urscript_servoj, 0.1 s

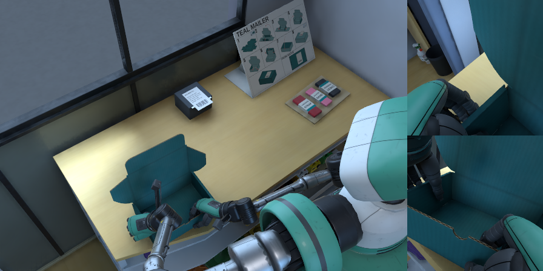R joints 46 -9 -93 77 -2 -54 98, 340 307 28, 0 46 -89, 95 27 14, 0, tips 16 43 123, 18 55 125, 5 53 125, -12 52 119, -27 51 108. L joints 8 87 -41 113 25 -56 140, 414 461 40, 36 -19 -91, -24 -96 11, 10, tips 18 -35 123, 22 -62 125, 4 -58 123, -12 -59 122, -27 -61 109. Torso joints 300. Base. Camera -179 516 1205, 56 -26 -78, -43 -90 0
servoj([0.8115, -0.1529, -1.6240, 1.3412, -0.0283, -0.9340, 1.7025]) # right
rq_move(255) # right
set_thumb([0.016, 0.043, 0.123]) # right
set_index([0.018, 0.055, 0.125]) # right
set_middle([0.005, 0.053, 0.125]) # right
set_ring([-0.012, 0.052, 0.119]) # right
set_little([-0.027, 0.051, 0.108]) # right
servoj([0.1481, 1.5100, -0.7230, 1.9635, 0.4447, -0.9744, 2.4448]) # left
rq_move(229) # left
set_thumb([0.018, -0.035, 0.123]) # left
set_index([0.022, -0.062, 0.125]) # left
set_middle([0.004, -0.058, 0.123]) # left
set_ring([-0.012, -0.059, 0.122]) # left
set_little([-0.027, -0.061, 0.109]) # left
set_torso([0.300])
set_base([0.000, 0.000, 0.0000])

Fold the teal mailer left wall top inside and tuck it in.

servoj([0.8080, -0.1504, -1.6271, 1.3346, -0.0265, -0.9321, 1.7028]) # right
set_thumb([0.011, 0.063, 0.113]) # right
set_index([0.020, 0.034, 0.115]) # right
set_middle([0.005, 0.045, 0.120]) # right
set_ring([-0.012, 0.050, 0.119]) # right
servoj([0.1736, 1.4683, -0.7132, 1.9480, 0.4433, -1.0480, 2.3653]) # left
rq_move(235) # left
set_thumb([0.018, -0.036, 0.123]) # left
set_index([0.022, -0.063, 0.125]) # left
set_middle([0.004, -0.059, 0.122]) # left
